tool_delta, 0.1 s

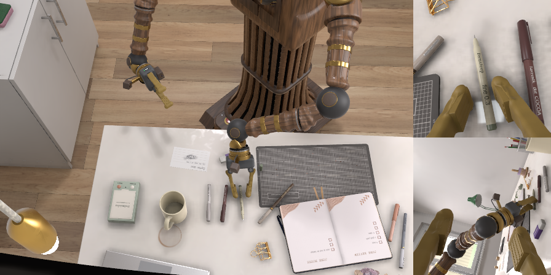R -201 1332 862, 52 -18 -84, 18 98 -11, 65. L 46 1466 573, 4 69 -72, -100 0 -5, 24. Camera 1484, -4 88 47, 100 5 0

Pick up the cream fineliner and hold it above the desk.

R500500500 L499500501500500500490
